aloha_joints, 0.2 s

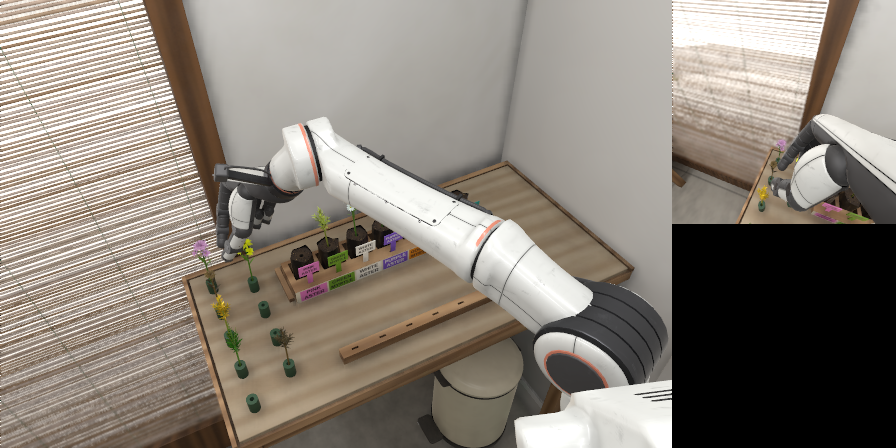R joints -27 7 81 -6 58 13, 613 373 272, -8 47 -88, 100 8 -5, 4, tips 21 48 176, 23 85 178, 9 62 106, -14 57 94, -30 56 85. Torso joints 341. Base. Camera -80 356 918, 70 -19 -68, -33 -94 -8
[-0.468, 0.130, 1.408, -0.097, 1.018, 0.231, 0.03, 0.021, 0.048, 0.176, 0.023, 0.085, 0.178, 0.009, 0.062, 0.106, -0.014, 0.057, 0.094, -0.030, 0.056, 0.085, 0.341, 0.000, 0.000, 0.000]

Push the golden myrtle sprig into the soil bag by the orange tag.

[-0.466, 0.115, 1.558, -0.022, 0.856, 0.242, 0.03, 0.021, 0.048, 0.176, 0.022, 0.085, 0.178, 0.009, 0.062, 0.105, -0.014, 0.057, 0.093, -0.030, 0.056, 0.084, 0.341, 0.000, 0.000, 0.000]
